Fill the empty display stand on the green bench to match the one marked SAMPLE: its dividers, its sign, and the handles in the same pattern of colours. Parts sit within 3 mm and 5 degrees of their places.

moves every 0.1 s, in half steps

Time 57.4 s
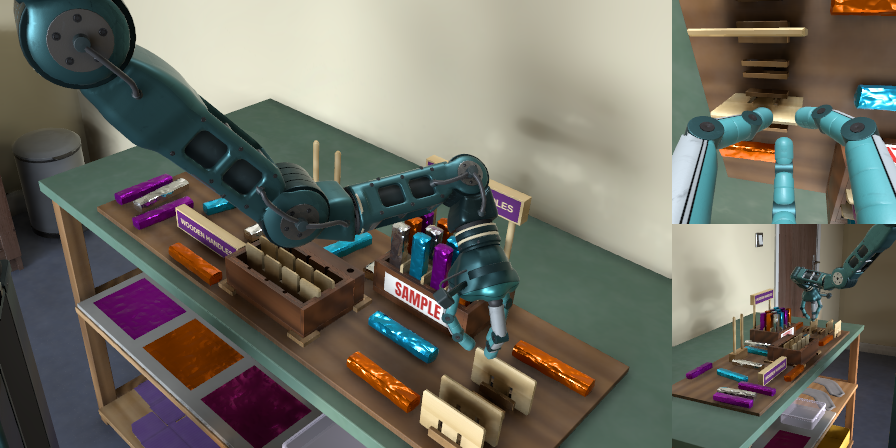C532 R559679455512598487475516595025t500479653i518510653m482511652e487619453

R500530500
R500522500
R500512500
hold
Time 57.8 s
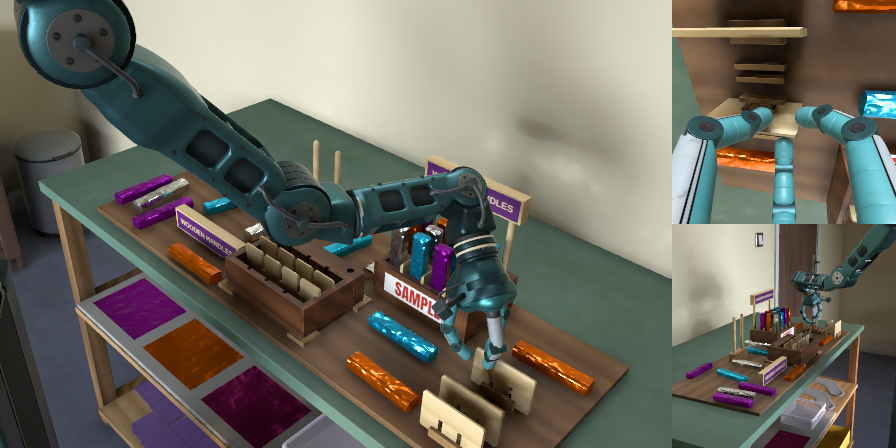C532 R559683455512598487475516595026t500479653i518511653m481511652e488618453

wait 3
Rt500503500i497498500m502499500
Rt500505500i495497500m504498500
Rt500505500
Rt500505500i495497500m504498500
Rt500505500i495497500m504498500
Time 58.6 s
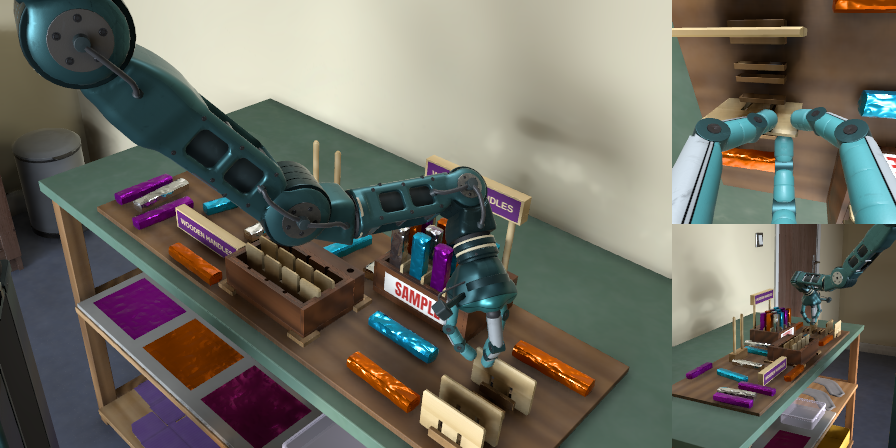C532 R559683455512598487475516595015t500485653i513508653m485509652e488618453

Rt500505500i495497500m504498500
Rt500505500i494497499m504497500
Rt500506500i494497499m501500500
Rt500501499i498499499m502499499
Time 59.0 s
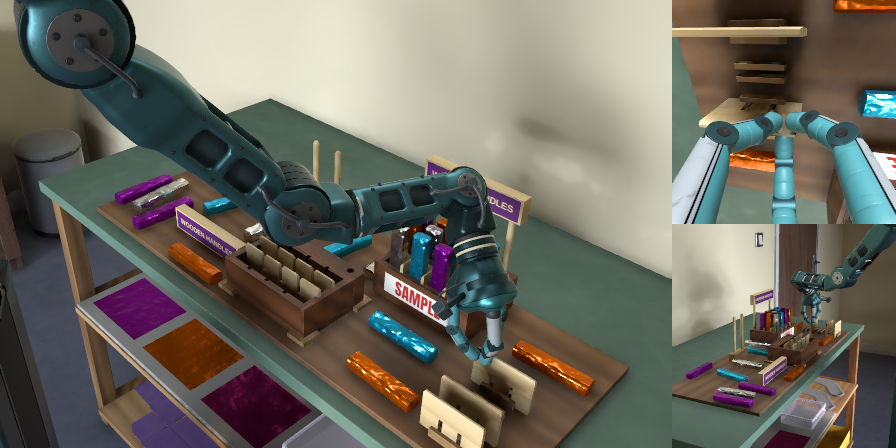C532 R559683455512598487475516595006t500490653i508505653m487508654e488618453

Rt500505497i493496496m509495495
Rt500509494i488493491m516491490
Rt500512493i484491489m519489488
Ri485492490
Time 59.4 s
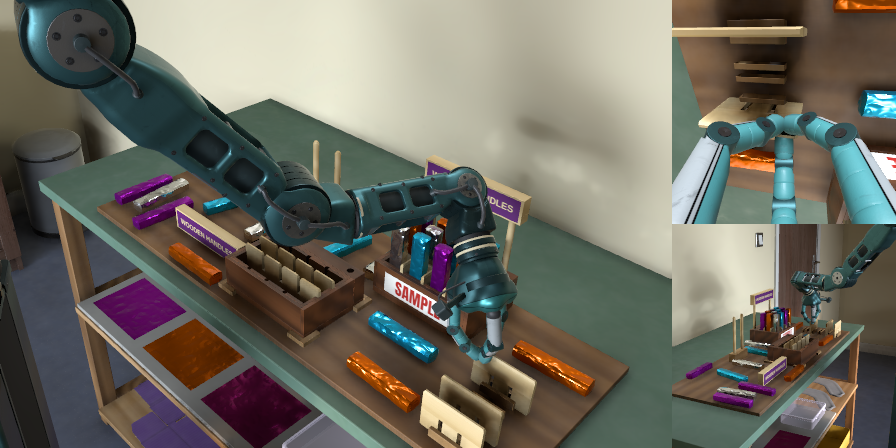C532 R559683455512598487475516595003t500492651i506504652m488507652e488618453

Rt500510495i486493491
R500498500i486493491m517490490
R500490500i486493491
R500482500
R500474500i486493491m518490489
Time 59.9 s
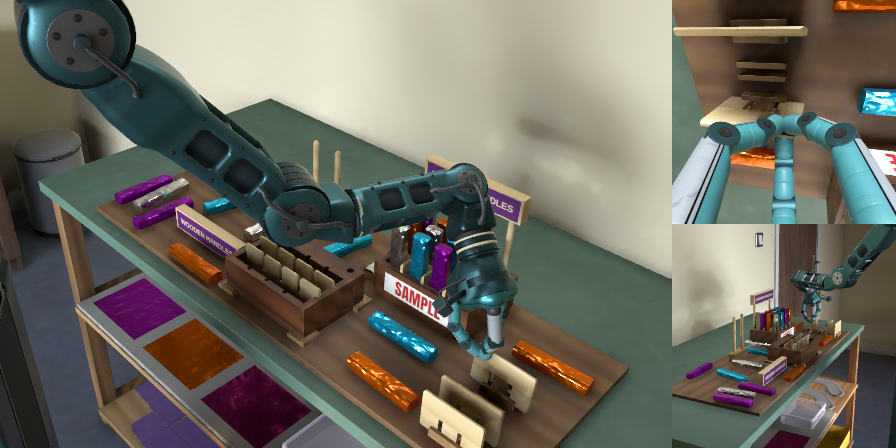C532 R559681455512598487475516595002t500493651i506504651m488507652e487619453

R498468500i486494491
R500460500i486494491
R500456500i486494491
R500452500i486494491
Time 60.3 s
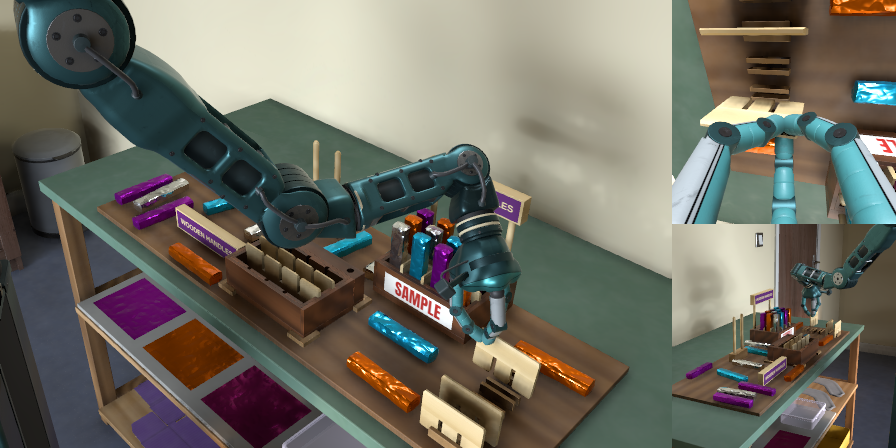C532 R559672455512598487475516595002t500493651i506504651m488507652e487619453

R500454500i486494491
R500458500t499509495i486495492
R500466500t499509495i486495492
R500480500t499509495i485495492
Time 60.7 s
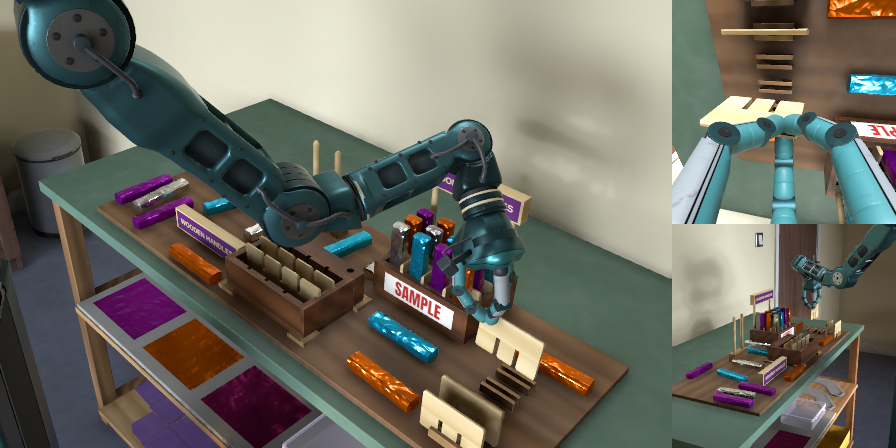C532 R559664455512598487475516595002t500493651i506504651m488507652e487619453

Rt499509495i485495492
Rt499509495i485495492m518489489
Rt499509495i485495492
R496498502t499509495i485496492
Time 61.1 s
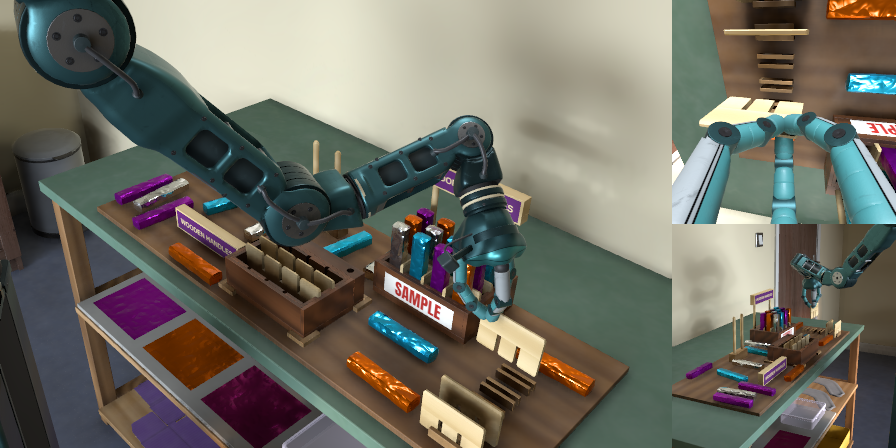C532 R559663455512598487475516596002t500493651i506504652m488507652e487618453

R479496512502494502500t499509495i485496491
R458492523503486506500t499509495i485496491
R438488535503480506500t499509495i485496491
R425484545505474506500t499509495i485496492
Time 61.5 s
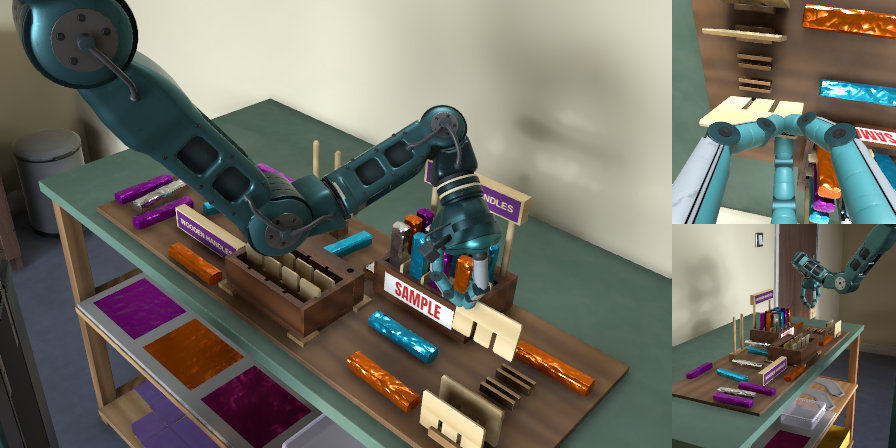C532 R551661460510599490466513593002t500493651i506503652m488507652e481623454

R411486552505466506500t499509495i485496492
R402486555502460504500t499509495i485496492
R396486558502454500500t499509495i485497492
R396488558502452498500t499509495i485497492
